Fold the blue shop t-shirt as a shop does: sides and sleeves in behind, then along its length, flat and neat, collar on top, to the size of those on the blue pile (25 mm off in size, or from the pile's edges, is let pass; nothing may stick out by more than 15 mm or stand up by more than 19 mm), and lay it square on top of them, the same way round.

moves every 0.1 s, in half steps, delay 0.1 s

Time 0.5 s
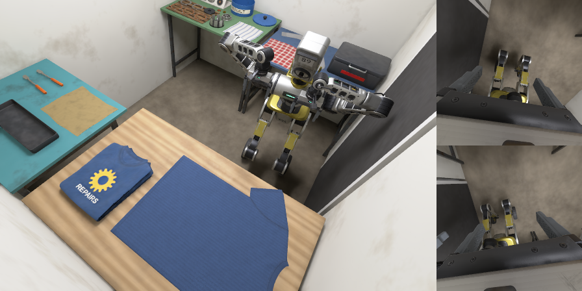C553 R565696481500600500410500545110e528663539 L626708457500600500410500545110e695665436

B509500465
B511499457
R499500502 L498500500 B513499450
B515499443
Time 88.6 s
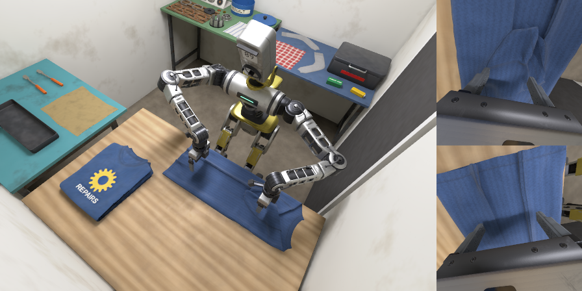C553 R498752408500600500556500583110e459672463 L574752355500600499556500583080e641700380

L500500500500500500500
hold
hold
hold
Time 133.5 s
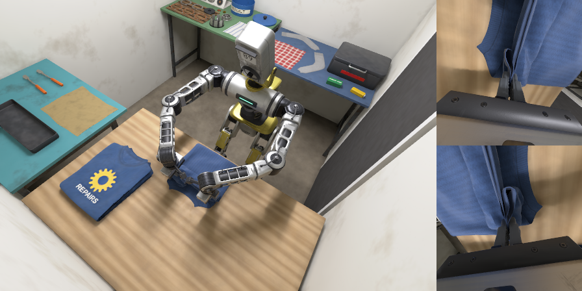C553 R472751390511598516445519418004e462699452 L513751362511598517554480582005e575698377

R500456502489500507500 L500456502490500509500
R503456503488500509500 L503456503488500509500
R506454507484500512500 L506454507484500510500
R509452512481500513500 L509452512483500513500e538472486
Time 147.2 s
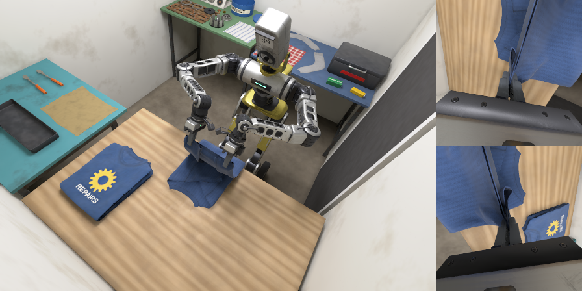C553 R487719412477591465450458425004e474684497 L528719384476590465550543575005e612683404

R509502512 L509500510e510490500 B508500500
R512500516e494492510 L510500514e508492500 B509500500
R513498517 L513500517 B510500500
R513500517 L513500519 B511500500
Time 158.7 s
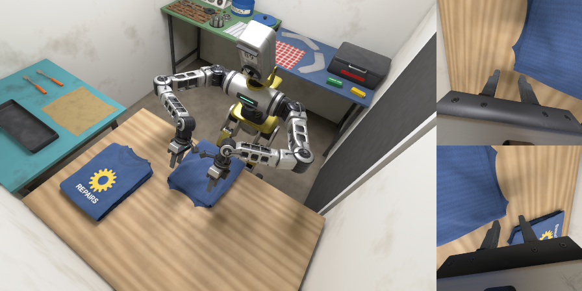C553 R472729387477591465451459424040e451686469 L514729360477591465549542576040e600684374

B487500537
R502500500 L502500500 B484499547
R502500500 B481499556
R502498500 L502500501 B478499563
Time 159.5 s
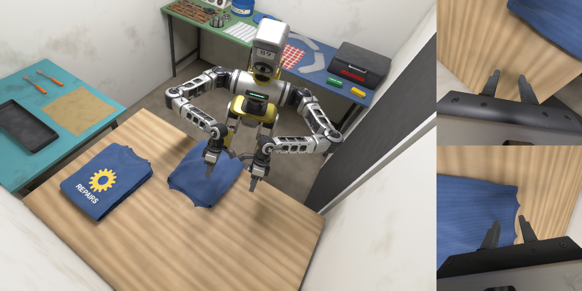C553 R514729377489591460476459412040e468686449 L562729364489591459524542587040e639684402

B473498578
B473498576
B474498573
B476499568
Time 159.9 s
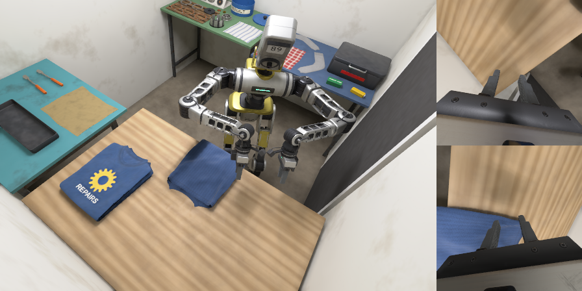C553 R547729378498591459497459409040e486685437 L597729377498591458503542591040e662684431

B479499561
B482499553
R498500499 B485499545
B488500535
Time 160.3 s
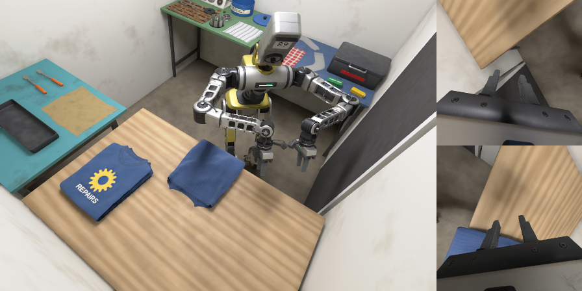C553 R572729384506591459515459410040e501685431 L621729393506591458486542589040e676684459

R498502500 L498500499 B491500525
R498502500 B495500514
R496500499 B498500502
R498500499 L498500499 B497500490
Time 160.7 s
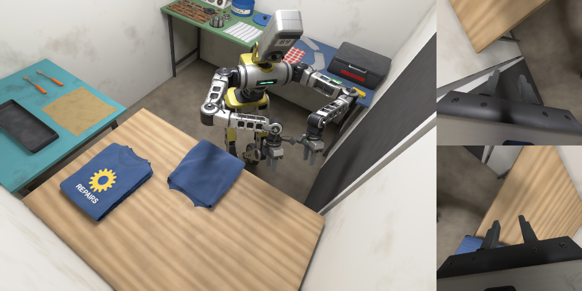C553 R583729389510591460522458412040e508686429 L631729401510591459478542588040e679684471

B493500479
B489500469
R498500500 L498498500 B485500459
B482501450
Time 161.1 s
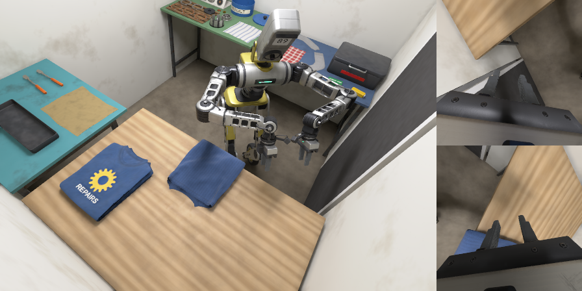C553 R571729392507591459515459410040e498686440 L620729400507591458485542589040e673684466

R496500501 L498500500 B479501441
B477502434
L498500500 B475502429
B474502425
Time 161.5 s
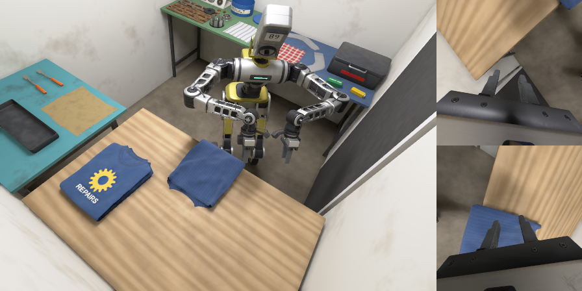C553 R548729402500591459501459409040e485686459 L598729402500591458499542591040e662684459

B473502423
B473502422
B473502423
B474502425
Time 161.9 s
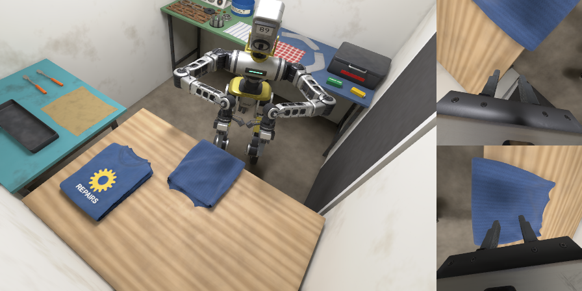C553 R515729426489591460477458412040e468686502 L564729414489591459523542588040e637684452

B476501429
B478501435
B480501442
B482501451
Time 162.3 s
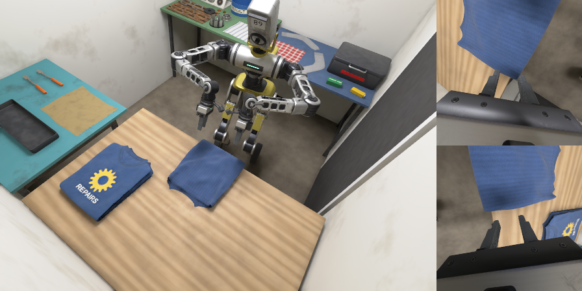C553 R496729449482591462461458418040e464686527 L541729427482591462539542582040e623684451

B486501460
R501500498 L501500498 B490500470
R501500498500500500500 B494500481
B497500492
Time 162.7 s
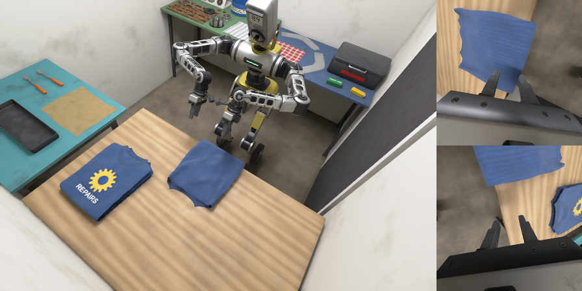C553 R486729465478591465451458423040e464686548 L528729439477591464549542576040e612684452

R501500498 L502500500
hold
hold
L500500500
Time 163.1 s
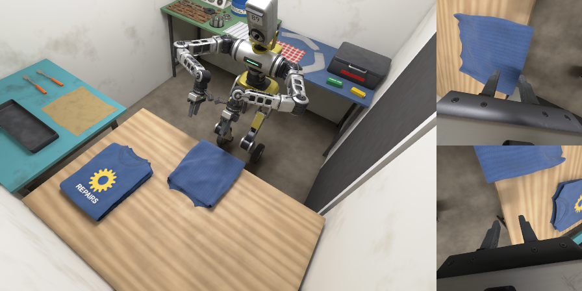C553 R485729467477591465450458424040e464686550 L527729440477591465550542576040e611684452

hold
hold
R513508503491500506504 L515508502491500506503
R529514507481500513507 L532514504481500513507
R535516510477500516500 L540518504479500516500
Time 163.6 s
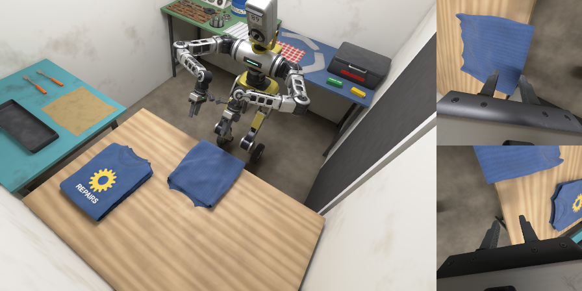C553 R487730468474588461451453426047e464686550 L529730440474588460549547573047e613684451

R535518508479502516504 L538518505479500516504
R535520508479502516500 L536518505479500514500
R535518508479500516504 L536518505479500514504
R535516508479500516500 L538518505479500516500
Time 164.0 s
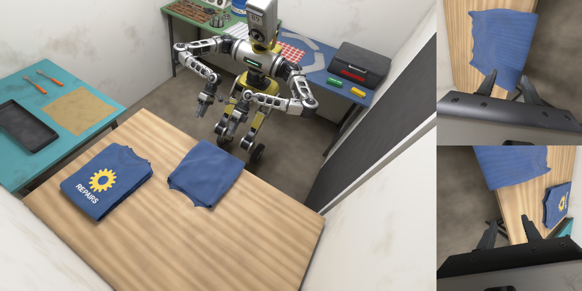C553 R495734470464577447457436436055e464689550 L537734442465577446543564564055e625688451

R534520506479500516504 L537520501479500516503
R532524498477500516500 L534526496477500516500
R529532491477500516503 L528530489477500516504
R527534485477500516500 L527534485477500516500
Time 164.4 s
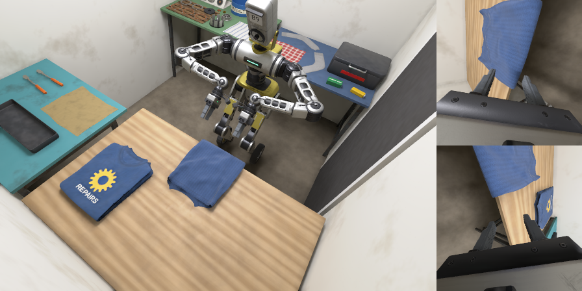C553 R502739470456562435465422448062e466694546 L545739442456562435534578552062e635693452

R527534485477500516504 L527534485475500516504
R529534484475500516500e532534463 L527534485475500516500
R529534484476500518504 L529532484477500516504
R527534485478500518500 L529532484477500516500
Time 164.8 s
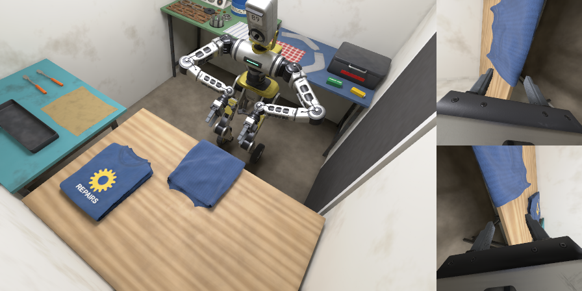C553 R509747467449541424477409466070e474704537 L552747438450542424523591535070e644703455

R526534487477500516500 L527532485475500516500e521528511
R519528485479500514500 L516528484479500516500
R510522483483498513500 L508522482483500513500
R505522480484498512500 L504522483484500510500
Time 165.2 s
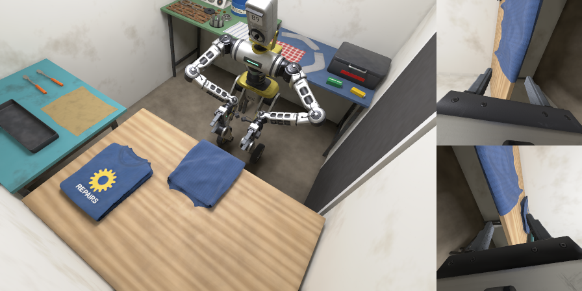C553 R513753464446525420486403480070e480710533 L556753435447525419514597521070e647708457

R503522481484500512500 L503522481484500510500
R504522483486500510500 L503520481484500512500
R504520483486500510500 L503520481484500512500
R503520481484500510500 L504520483484500510500
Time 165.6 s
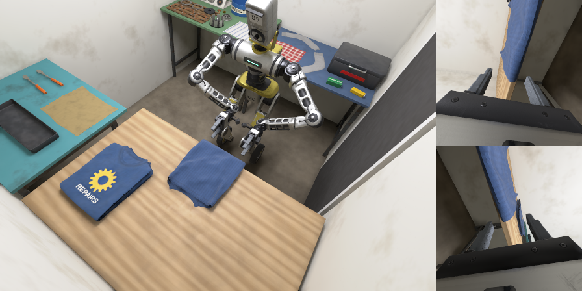C553 R514758460445511417494401491070e486716530 L557758431445511417506599509070e646713458

R503520481484500510500 L503520481484500510500
R495512481491500506500e513526503 L495514481
R486506479499500502500e500514508 L488506478497500503500
R482502478 L484500477
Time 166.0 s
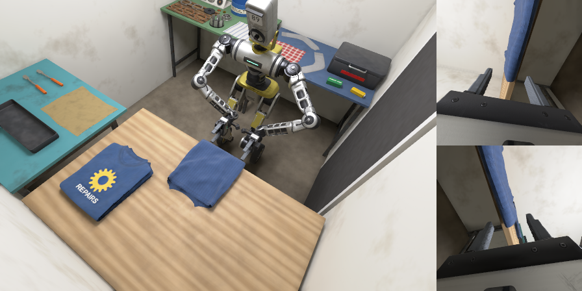C553 R514761455444500417500400500070e491722529 L557761427445500417500600500070e644718459

R484500477 L484500477
R490500486 L490500486
hold
hold
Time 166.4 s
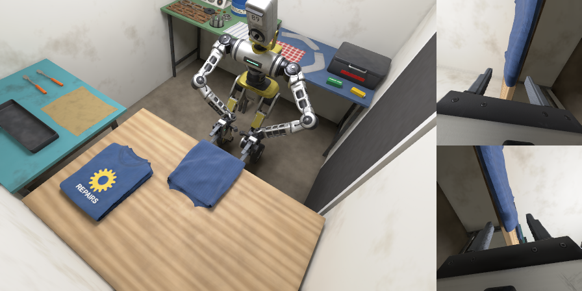C553 R511761452444500417500400500070e491722530 L554761423445500417500600500070e641718458

R494500493 L494500493
R488500484 L488500484
R487500481 L485498481
R489500482 L487498481
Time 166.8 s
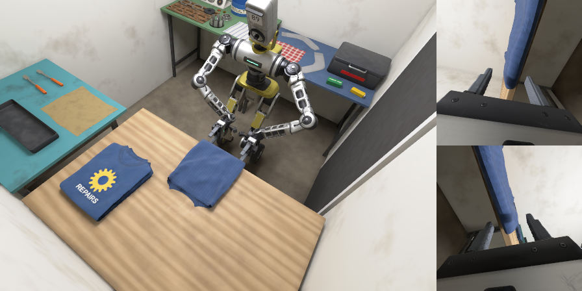C553 R509761449444500417500400500070e491722530 L552761420445500417500600500070e640718458

R487500483 L487500483502500500500e488492495
R488498484500500500495 L487500483502500500495
R493494489 L493494489
R499490496500500500495 L499488496500500500495
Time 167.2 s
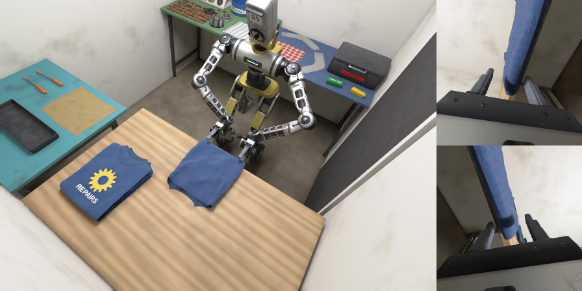C553 R507761446444500417500400500065e491721529 L550761417445500417500600500065e638717457

R500486500 L500484500
R498484500500500500493 L500484500500500500493
R500486500 L500486500
R500486500500500500493 L500486500500500498493
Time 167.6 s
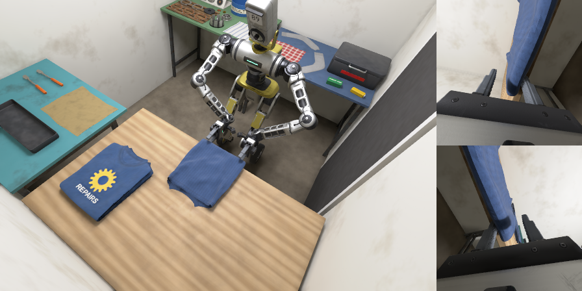C553 R507758445444500417500400500053e490720529 L550758417445500417500600500053e639716457

R500486500 L500486500
R498486500 L500488500
L500492500
R500498498 L500498498
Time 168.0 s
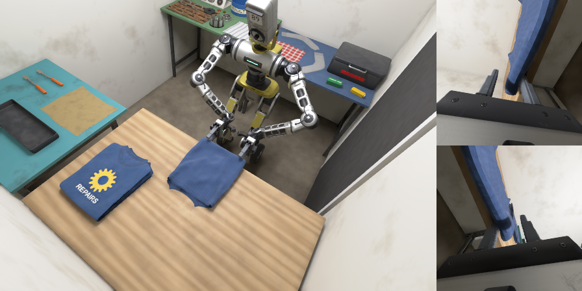C553 R507755446444500417500400500046e489718529 L550755417445501417501600500046e640714456

R499500494 L497500495
R496500491500500500497e503494495 L494502491500500502497
R494502491e501494496 L494502491
R492502492500500500491e500496498 L494502493500500500493
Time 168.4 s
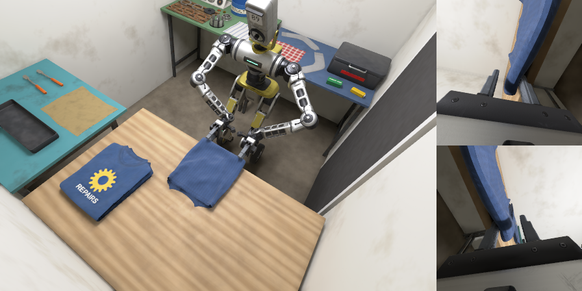C553 R507755444444500417500400500043e489718529 L549755415445500417500600500043e639714456

R495504495 L497502495
R500504498500500500492 L498504499500500500492
R502506500 L500506500
R500506500500500500490 L500506500500500500490
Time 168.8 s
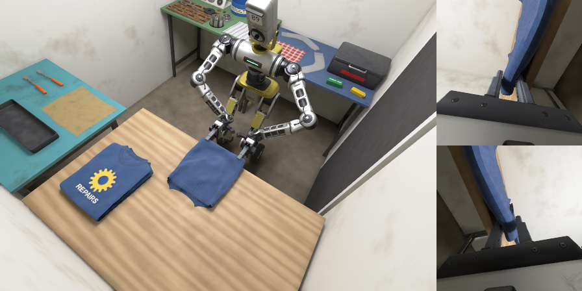C553 R506756443444500417500400500028e489717528 L548756415445500417500600500028e638715456

R500506500 L500506500
R500506500500500500491 L500506500500500500491
R500504500 L500504500
R500504500500500500495 L500504500500500500495
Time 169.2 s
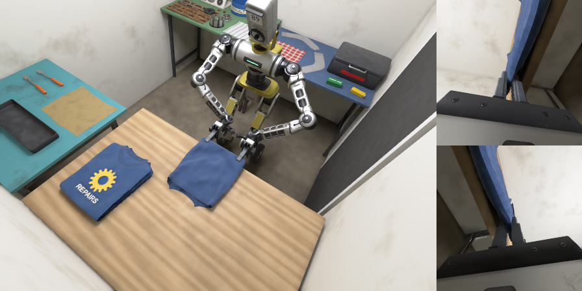C553 R506757443444500417500400500011e490718528 L549757415445500417500600500010e638715456

R500504500500500500495 L500504500500500500495
R500504500 L500504500
hold
R500502500
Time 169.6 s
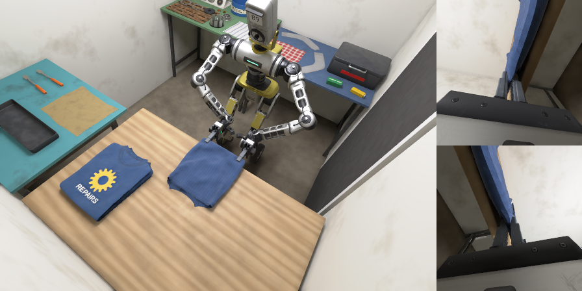C553 R506758443444500417500400500008e490719528 L549758415445500417500600500008e638716456

hold
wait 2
R497482497502500500500 L495482497501500498500e503484495
R494462491503500497500 L492464492503500497500e506472492
R489454490503500497500 L491456490503500497500e508468492
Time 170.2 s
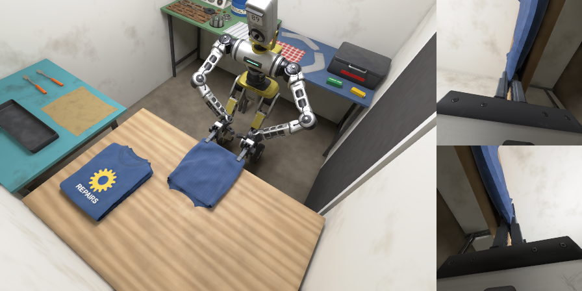C553 R506757443444501417500400499008e490718528 L548756414445501417501600501008e638715456

R489456490503500497500 L491458490503500497500
R491456490505500497500 L491456490505500497500
R491456490505500497500 L491456490505500497500
R489456490503500497500 L491456490503500497500
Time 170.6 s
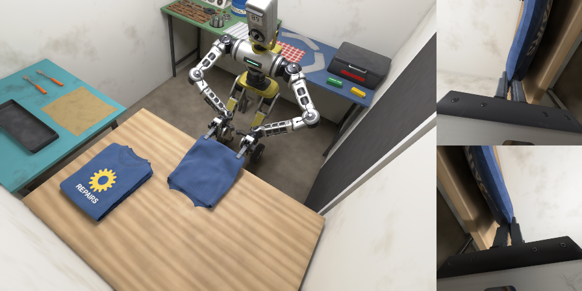C553 R504747441444505417497400496008e486711529 L546747412445505417503600504008e640709455

R489456490503500497500e489464499 L489458490503500497500
R491456490503500497500 L491456490505500497500
R491456490505500497500 L491456490505502497500
R490456492505500497500 L490456492505500497500
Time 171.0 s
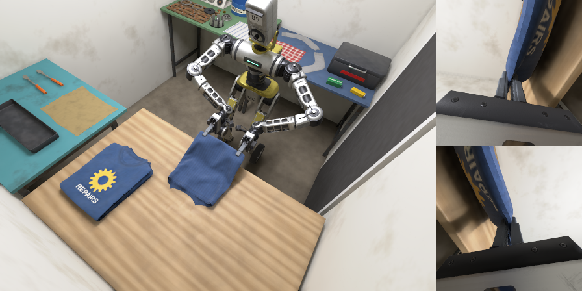C553 R502737438445509417495400493008e483704529 L544737410445509417505600508008e641703454

R490454494505500497500 L490454492505500495500e499468496
R490454494505500497500 L488454495505500495500e499466496
R488454495505500497500 L490454494505500497500e495468497
R488454493505500497500 L488454495507500496500
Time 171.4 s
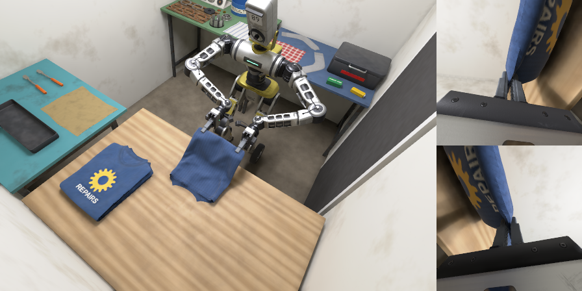C553 R499726437445514418492401488008e480696530 L542726408445515418509599512008e641695453

R490454492507500494500 L490454492507500494500
R490454494507500494500 L490454492505500497500
R490454494505500497500 L490454494505500497500
R490456494505500497500e497464505 L488454495507500494500
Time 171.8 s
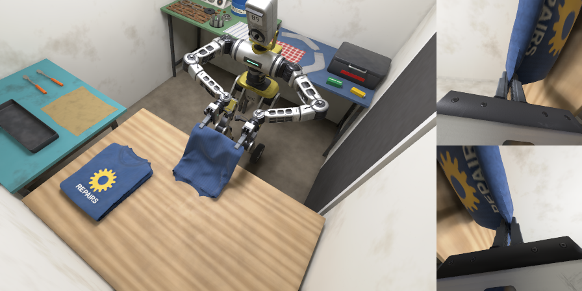C553 R497718435446520418489402484008e478692531 L540718407445520419511598516008e640690453

R488454495505500497500 L490454494507500494500
R490454500505500497500 L492454500505500497500
R493454504505500495500 L493454504505500497500
R494454508505500495500 L494454508505500497500e495464503
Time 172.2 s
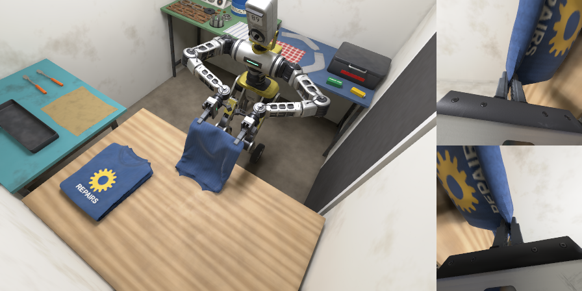C553 R495708434446524419487403480008e478685533 L538708406446525420514597521008e639684453

R494454508505500497500 L496454507505500497500
R494454508505500497500 L496456507505500497500
R494454508505500497500 L493456506505500497500
R494454508505500497500 L492454508505500495500
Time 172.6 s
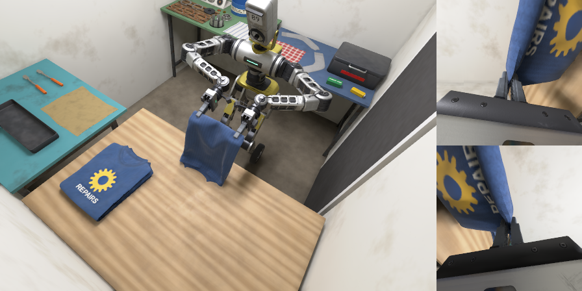C553 R493696436447530420483405475008e476678535 L536697407447530421517595525008e638676454

R493454506505500497500 L494452508505500495500
R493452506505500497500 L495452505505500497500
R494456508505500497500 L494456508505500497500
R497462513503500497500 L497462513
